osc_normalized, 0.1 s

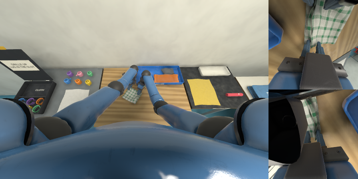R 476 -51 804, -34 22 -91, 77 -49 -41, 24. L 531 48 807, -34 21 -92, -77 49 40, 24. Base. Head 0 63. Camera 94 0 1627, 45 0 -89, 0 -100 0

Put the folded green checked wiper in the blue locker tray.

[0.006, -0.006, 0.018, -0.014, -0.014, 0.000, 0.49, 0.010, -0.006, 0.014, -0.007, -0.010, 0.001, 0.49, 0.000, 0.000, 0.000, 0.000, 0.000]
